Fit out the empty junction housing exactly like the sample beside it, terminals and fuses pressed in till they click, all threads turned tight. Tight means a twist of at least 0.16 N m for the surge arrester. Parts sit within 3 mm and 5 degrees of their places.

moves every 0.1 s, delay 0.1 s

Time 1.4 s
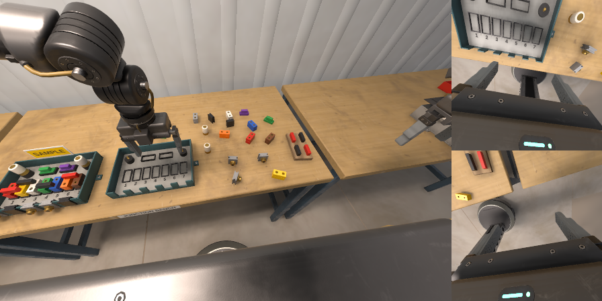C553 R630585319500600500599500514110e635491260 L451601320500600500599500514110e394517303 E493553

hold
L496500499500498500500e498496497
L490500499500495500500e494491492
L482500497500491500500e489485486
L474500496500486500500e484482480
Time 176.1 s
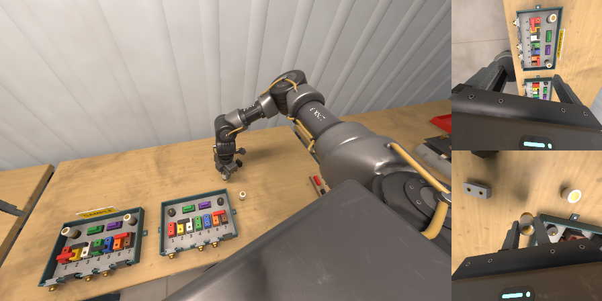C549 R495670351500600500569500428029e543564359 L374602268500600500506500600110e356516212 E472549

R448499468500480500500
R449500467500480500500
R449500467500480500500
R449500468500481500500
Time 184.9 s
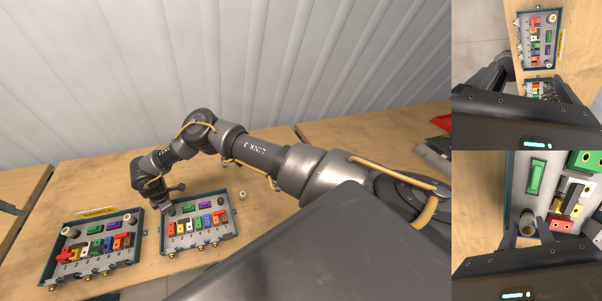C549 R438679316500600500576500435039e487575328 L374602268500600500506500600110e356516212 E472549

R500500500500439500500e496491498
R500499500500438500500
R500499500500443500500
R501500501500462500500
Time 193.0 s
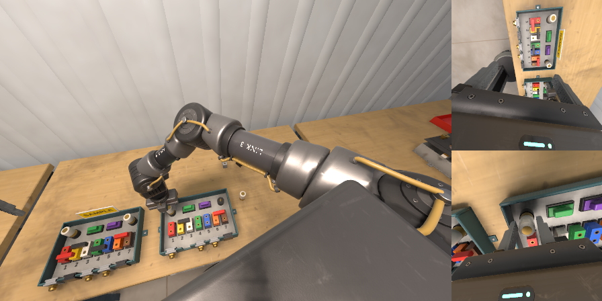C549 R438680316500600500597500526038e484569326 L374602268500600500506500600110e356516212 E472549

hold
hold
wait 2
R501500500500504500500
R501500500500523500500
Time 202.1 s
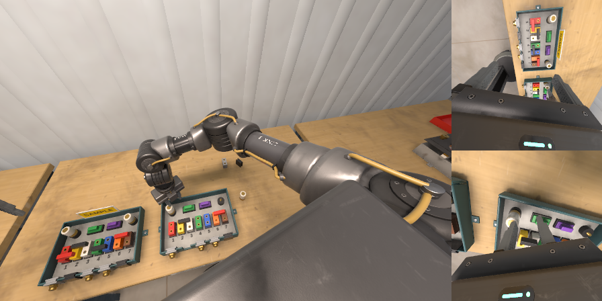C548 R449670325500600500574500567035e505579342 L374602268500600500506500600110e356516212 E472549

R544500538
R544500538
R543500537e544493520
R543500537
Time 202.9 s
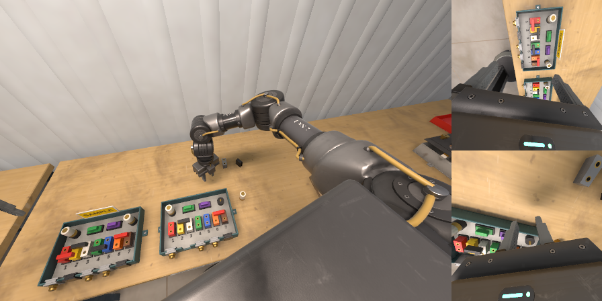C549 R483670355500600500574500567035e540576357 L374602268500600500506500600110e356516212 E472549

R544500537e537491506
R543500537500501500500
R543499538
R544500538
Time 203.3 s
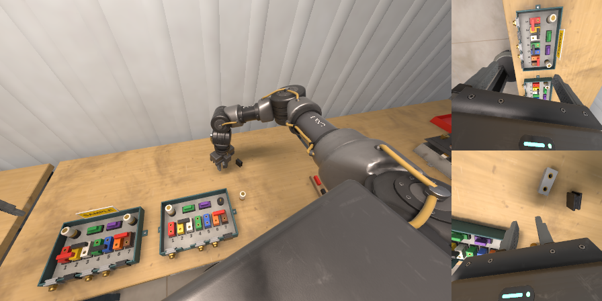C549 R500670370500600500574500567035e555573359 L374602268500600500506500600110e356516212 E472549

R543501536
R538507532
R529513525
R518519515e501507499
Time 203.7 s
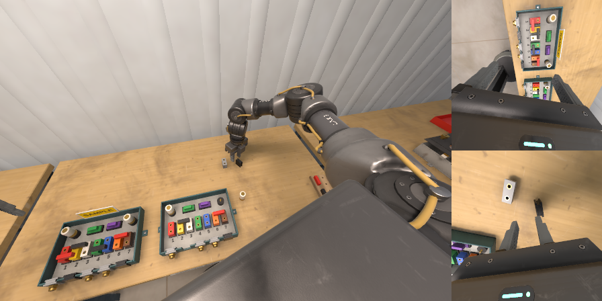C549 R516672384500600500575501567035e563573359 L374602268500600500506500600110e356516212 E472549

R508519507
R501514502
R500507500
R500503500501500500500
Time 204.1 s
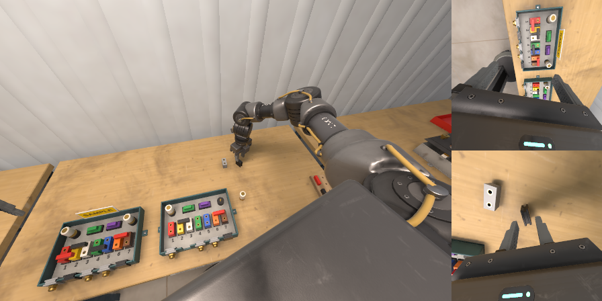C549 R519678387500600500575500567035e562576358 L374602268500600500506500600110e356516212 E472549

hold
hold
hold
hold
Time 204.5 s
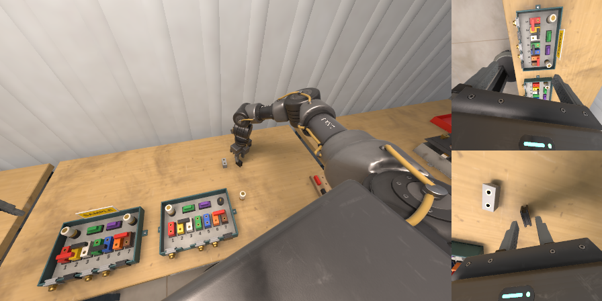C549 R519678387500600500575500567035e562576358 L374602268500600500506500600110e356516212 E472549

hold
R500499500
R500499500
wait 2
R499509500
R499519500
R500525499500499500500
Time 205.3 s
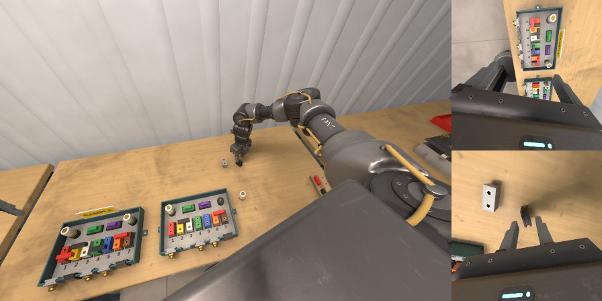C549 R519680387500600500575500567035e560578358 L374602268500600500506500600110e356516212 E472549

R500524499
R500515500
hold
R500500500
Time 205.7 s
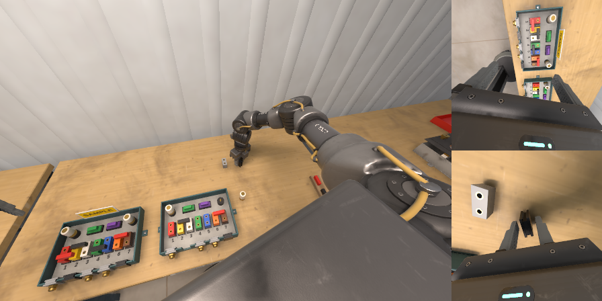C549 R519688387500600500574500567035e558582356 L374602268500600500506500600110e356516212 E472549

R500500499500500500465
hold
hold
hold
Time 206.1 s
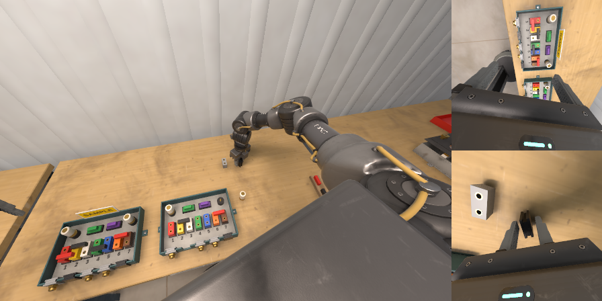C549 R519688387500600500574500567020e558582357 L374602268500600500506500600110e356516212 E472549

hold
hold
R500498500
R500490500
R500478500
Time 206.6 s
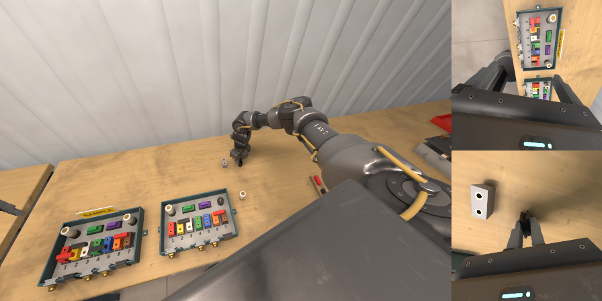C549 R519687387500600500574500567016e559582357 L374602268500600500506500600110e356516212 E472549

R499463498500499500500
R497454493500498500500e514470506
R488462478500494500500e508474505
R480476461499489500500
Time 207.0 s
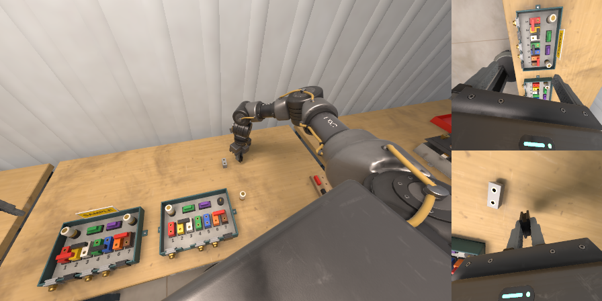C549 R517672384499600501572500570016e564572359 L374602268500600500506500600110e356516212 E472549

R474491450499486499500
R471497448499485500500
R470500447500484500500
R471500447500484500500
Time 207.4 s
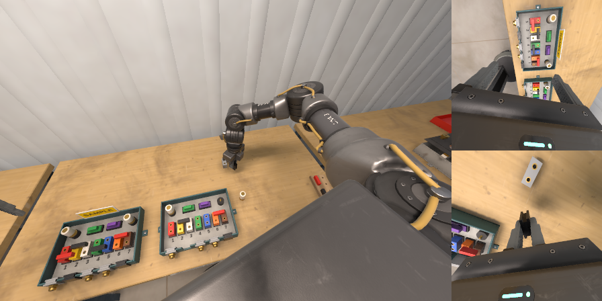C549 R506669364500600501556500583016e560572359 L374602268500600500506500600110e356516212 E472549

R472500447500485500500e471503500
R472501447499485500500
R471500447499485500500
R471500447499485500500
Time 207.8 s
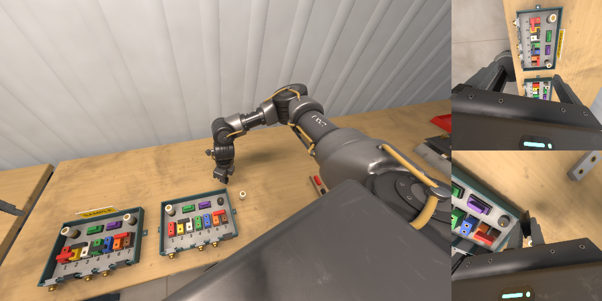C549 R495669343500600500538500593016e548574358 L374602268500600500506500600110e356516212 E472549

R471500446500484500500e454506492
R471500447500485500500e447498490
R472500447500485500500e445496487
R472500448500485500500
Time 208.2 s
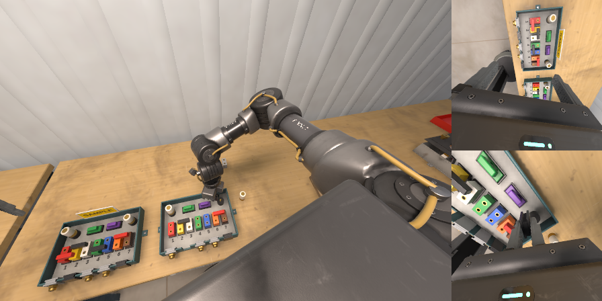C549 R484669322500600501518500598016e528574354 L374602268500600500506500600110e356516212 E472549

R472500447500484500500
R471500447499485500500e442495474
R471499447499485500500e442493470
R471499448500485500500e446498466
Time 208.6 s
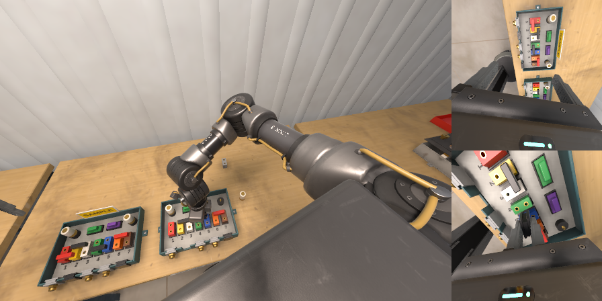C549 R473669301500600500497500600016e506574344 L374602268500600500506500600110e356516212 E472549

R472501448500485500500e452505463
R475503453500486500500
R482507465500489500500
R489511479500493500500
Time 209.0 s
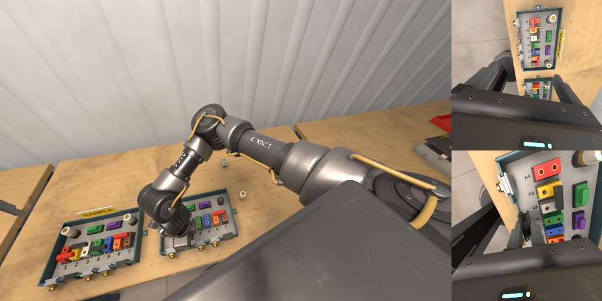C548 R464671283500600500478500598016e490576331 L374602268500600500506500600110e356516212 E472549

R495510491
R498506496
hold
hold
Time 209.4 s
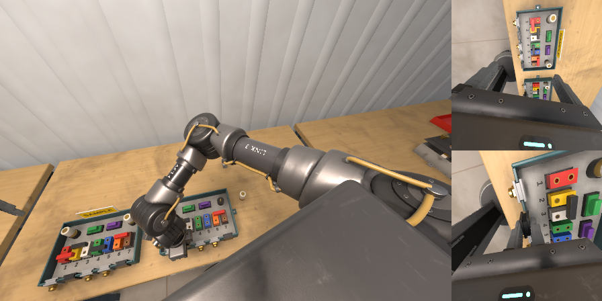C549 R462674280500600500476500597016e488579328 L374602268500600500506500600110e356516212 E472549

hold
R500502500
R501504500
R501506500
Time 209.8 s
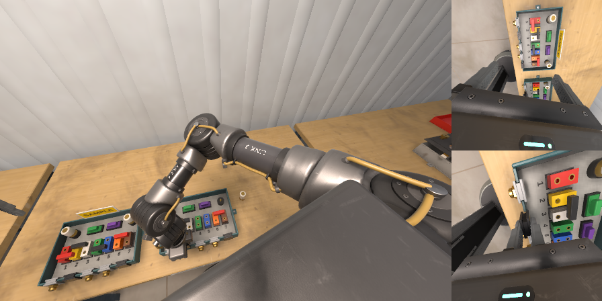C549 R462675280500600500476500597016e488580328 L374602268500600500506500600110e356516212 E472549

R501507500
R500509500
R500510500
R500508500
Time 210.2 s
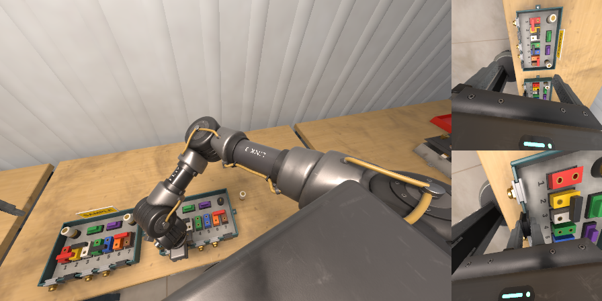C549 R462678280500600500476500597016e489582327 L374602268500600500506500600110e356516212 E472549

hold
hold
hold
R500506500
R500513500
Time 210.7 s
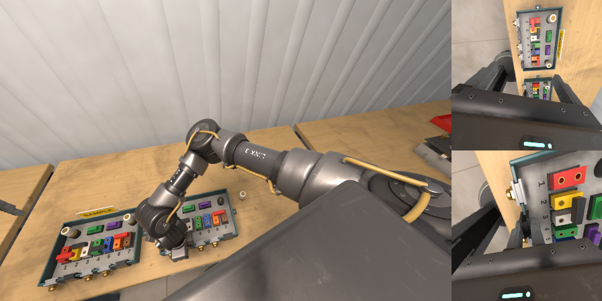C549 R462679280500600500476500597016e489583327 L374602268500600500506500600110e356516212 E472549

R501517500
R501515500
R500509500
hold
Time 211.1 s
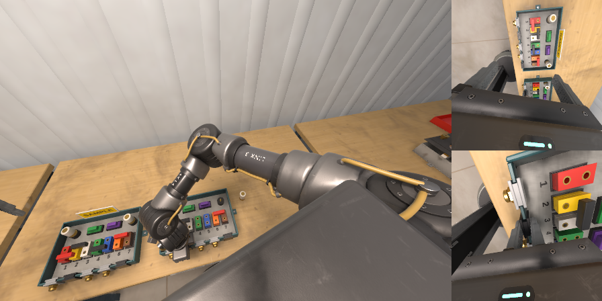C549 R462685280500600500476500597016e490587326 L374602268500600500506500600110e356516212 E472549

hold
hold
R500503500500500500510
hold
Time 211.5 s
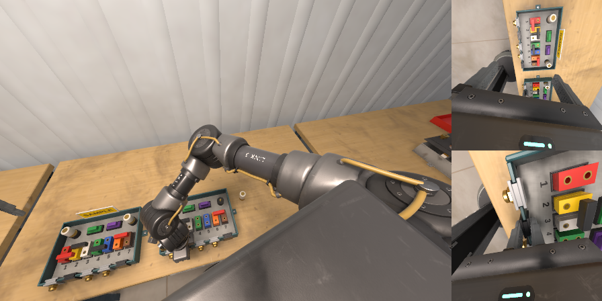C549 R462685280500600500476500597016e490587326 L374602268500600500506500600110e356516212 E472549

hold
hold
R500498500
R500488500
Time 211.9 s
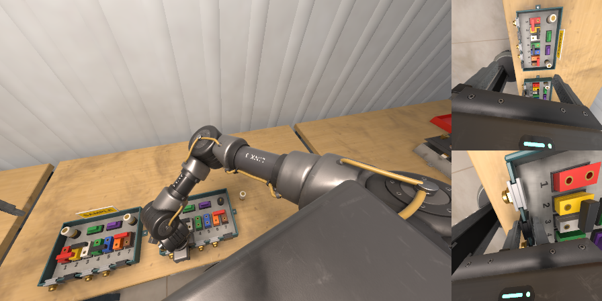C549 R462685280500600500476500597026e490588326 L374602268500600500506500600110e356516212 E472549

R503478501500499500500
R515471507500496500500e504476515
R530472515500492500506
R544482522500489500500
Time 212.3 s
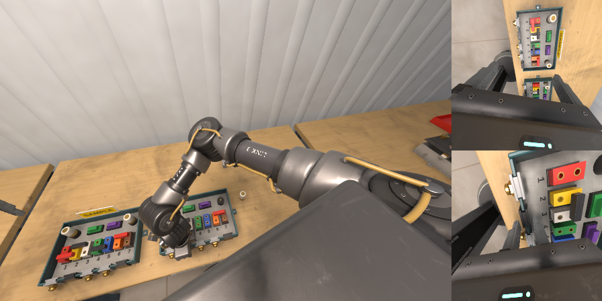C548 R468675283499600500471499596026e492580332 L374602268500600500506500600110e356516212 E472549

R552493526500487499500
R557499527500485499500
R557500527500485500500
R558500526500485500500e551497530
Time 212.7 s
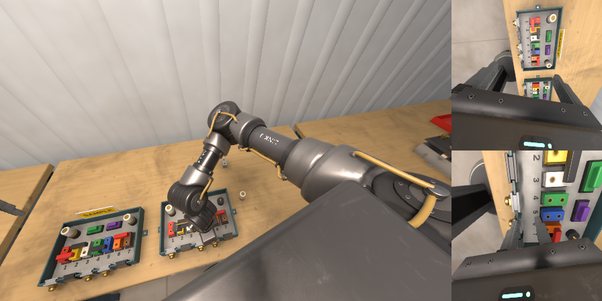C549 R489674293499600500453499588032e508578344 L374602268500600500506500600110e356516212 E472549

R557500526500485499500e554496528
R557500525500485499500e559497525
R557501525500486500500e573504522
R558501525500486500500e585507517
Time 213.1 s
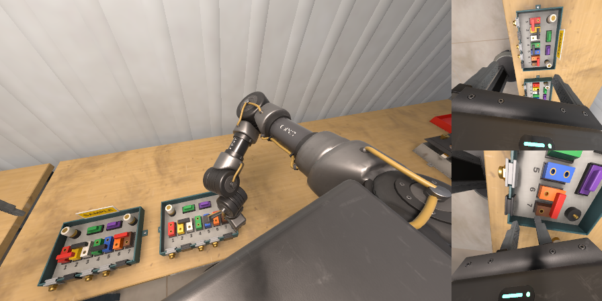C549 R511673304500600500436500577032e532577355 L374602268500600500506500600110e356516212 E472549

R558501524500485500500
R559500524500484500500
R558500523500485500500e600499491
R558500523500485499500e601497482
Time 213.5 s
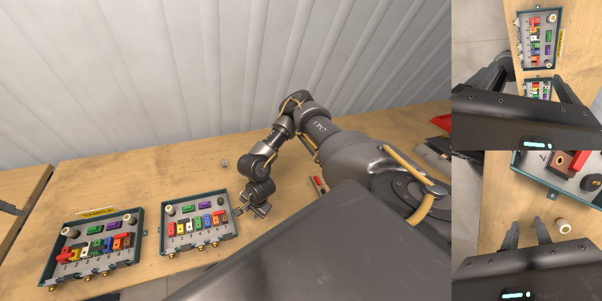C549 R534674313499600500422500563032e570578357 L374602268500600500506500600110e356516212 E472549

R559500521500485499500e596490474
R560500521500485500500e590482466
R560500520501485500500
R560500519501484500500
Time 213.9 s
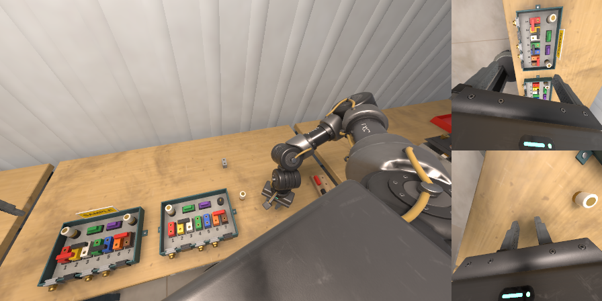C549 R557674322500600500411500546032e605572345 L374602268500600500506500600110e356516212 E472549

R560500518500484500500
R560499516500485500500
R561499515500485500500
R562500515501484500500
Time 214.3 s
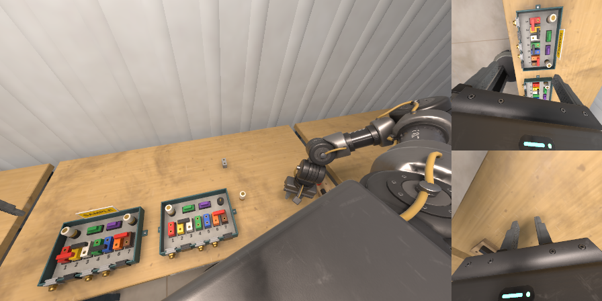C549 R580674329500600500404500527032e629565326 L374602268500600500506500600110e356516212 E472549

R561500515500484500500
R561500514500485500500
R561500514500485500500
R558501513501485500500e514491472
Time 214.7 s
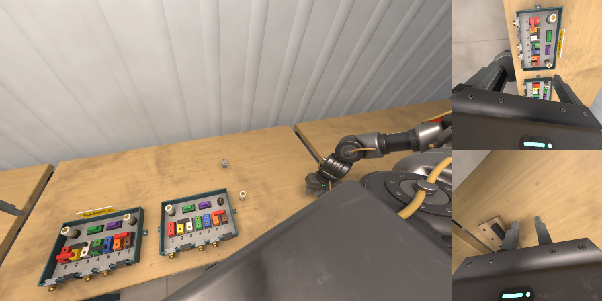C549 R605674335500600500400500507032e639559311 L374602268500600500506500600110e356516212 E472549

R553503513501486500500e509495480
R539509509500490500500e503500492
R523513506500494500500
R510512503500497499500
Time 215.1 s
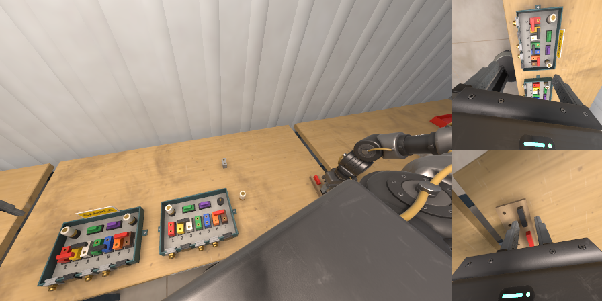C548 R621677339499600500400499492032e641558307 L374602268500600500506500600110e356516212 E472549

R503507501
R501502500
hold
hold
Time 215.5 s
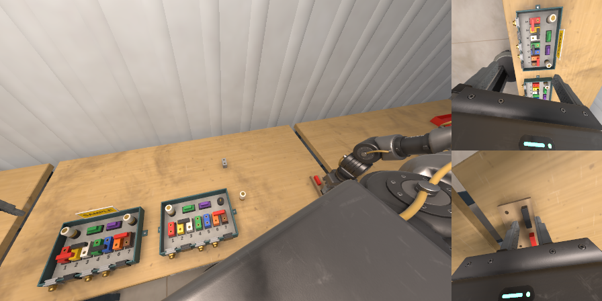C549 R622679339500600500400500491032e641558308 L374602268500600500506500600110e356516212 E472549

hold
hold
R500508500
R499515500
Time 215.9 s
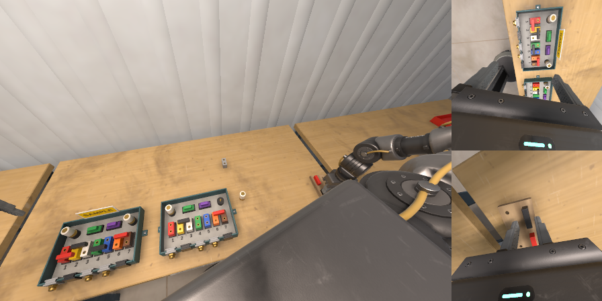C549 R622679339500600500400500491032e640559308 L374602268500600500506500600110e356516212 E472549

R499520500500499500500
R500519501
R500513500
hold
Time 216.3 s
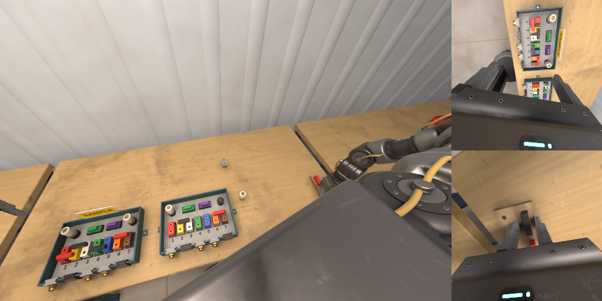C549 R622687339500600500400500490032e637561314 L374602268500600500506500600110e356516212 E472549

hold
R500499499500500500468
hold
hold
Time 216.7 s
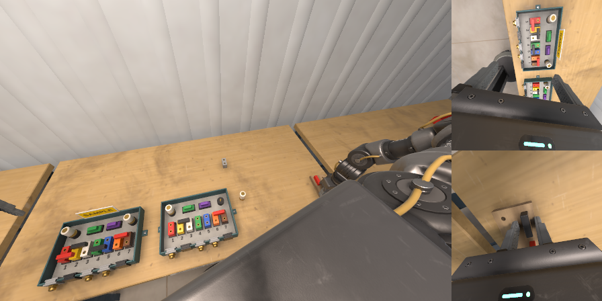C549 R622687339500600500400500490026e637561314 L374602268500600500506500600110e356516212 E472549

hold
hold
hold
R500498500
R500489500
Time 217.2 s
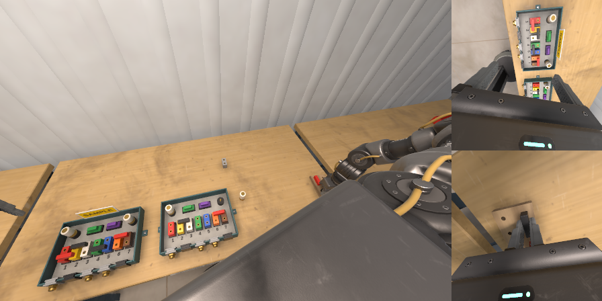C549 R622686339500600500400500490013e637561314 L374602268500600500506500600110e356516212 E472549

R499477500
R494463498500498500500
R486456496500495500500e513483475 Le500500500
R468465492500489500500
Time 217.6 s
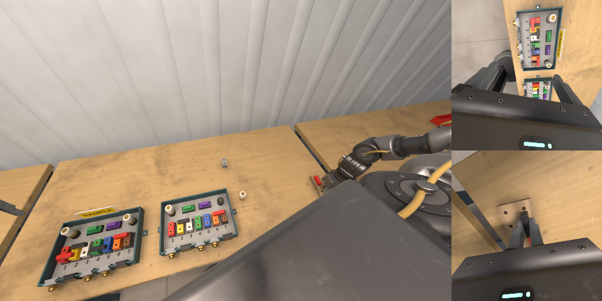C549 R619674338500600500401500488013e642556305 L374602268500600500506500600110e356516212 E472549

R451482488500484500500
R439495487500480500500
R438500486499479500500
R439501486499480500500
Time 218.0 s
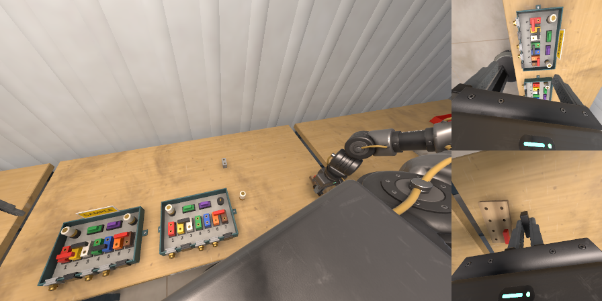C549 R599669333500600501407501464013e639558311 L374602268500600500506500600110e356516212 E472549

R439500485499480501500
R439500484500479501500
R438500484500479500500e459522549
R438500485500479500500e449524551
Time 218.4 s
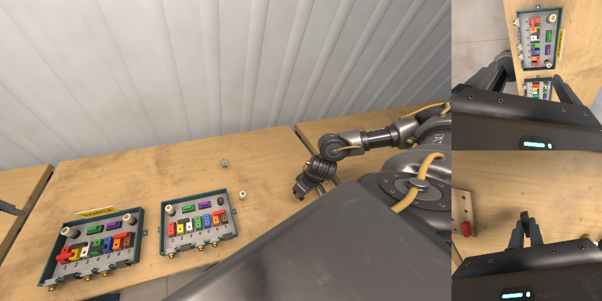C548 R575670327500600500420500439013e627566328 L374602268500600500506500600110e356516212 E472549

R439499487500480500500e442522551
R440500486499480500500e433522548
R439500485500480500500
R439500484500480500500
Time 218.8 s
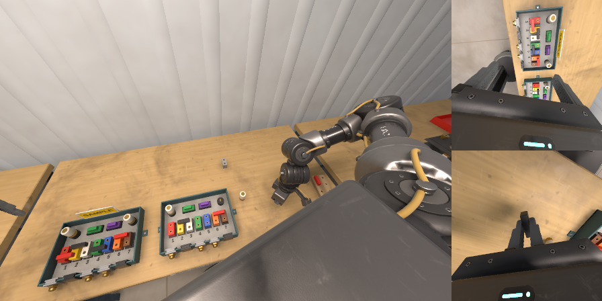C549 R551670321500600500440500420013e601575346 L374602268500600500506500600110e356516212 E472549

R439499484500479500500e411515533
R439499485500479500500e406504527
R439500485500479500500e406500518
R439500485500480500500e409495509
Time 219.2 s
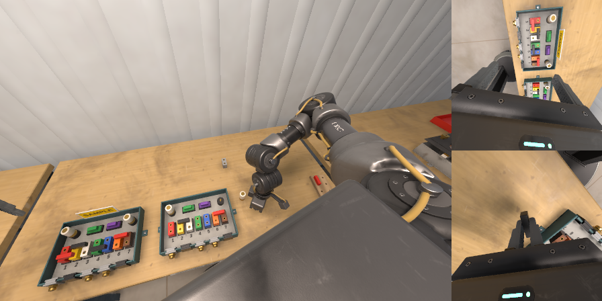C549 R527669315500600500465500406013e565578357 L374602268500600500506500600110e356516212 E472549

R440500485500480500500e415493501
R440499485500480500500e423493495
R440499485500480500500e431497489
R439499485500479500500e437498485
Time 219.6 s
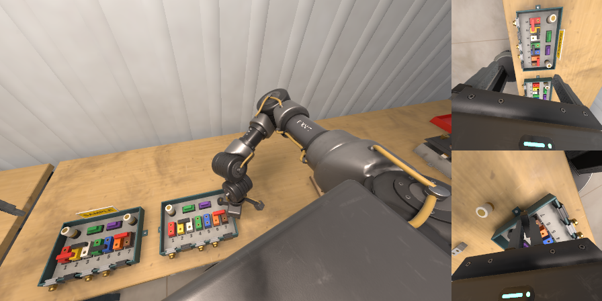C549 R503670309500600500492500400013e533576356 L374602268500600500506500600110e356516212 E472549

R440500485500480500500e444499483
R443503486500481501500e451500481
R450507488500483501500
R466514492500488501500
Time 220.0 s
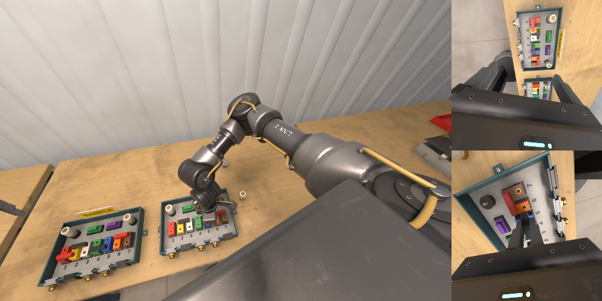C549 R481671303500600500518500402013e513576348 L374602268500600500506500600110e356516212 E472549

R482518496500494500500
R494515499
hold
R501501500500500501500
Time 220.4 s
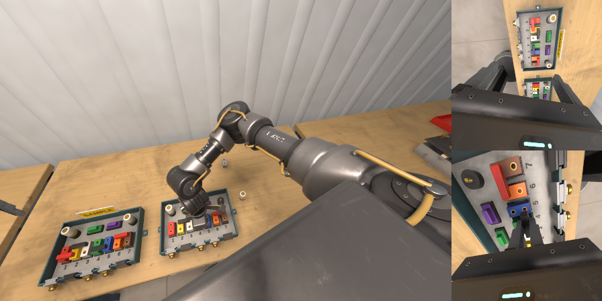C549 R476676302500600500524500403013e510580345 L374602268500600500506500600110e356516212 E472549

hold
hold
hold
R500502500
R501504500
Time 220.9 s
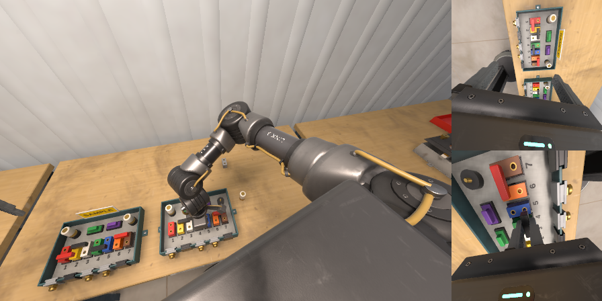C549 R476676302500600500524500403013e510581345 L374602268500600500506500600110e356516212 E472549

R501506500
R501507500
R500509500
R500510500
